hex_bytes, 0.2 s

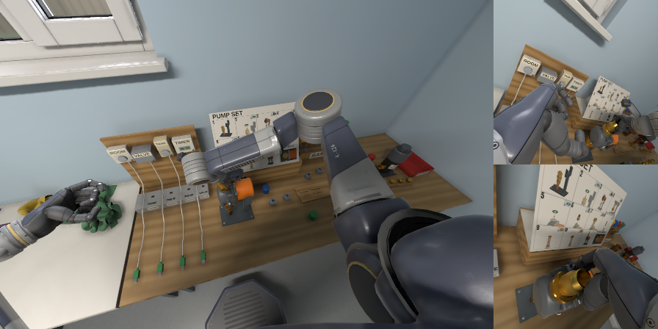R -70 515 361, 1 100 1, 53 -1 85, 9, tips -2 41 118, 25 69 126, 6 62 124, -10 43 57, -22 41 52. L -377 387 219, 90 30 31, 33 0 -94, 30, tips 16 -16 107, 16 -78 107, 6 -44 74, -10 -40 66, -22 -39 59. Base. Head -14 49. Camera 788, 0 75 66, 100 0 0

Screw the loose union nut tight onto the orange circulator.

7F280780C8048007A86548126A28288228FA80E7FB8F080E8017E48507FF7F3842800800800800800800AF7800800800800800800800800800800800800800800800803802803800800
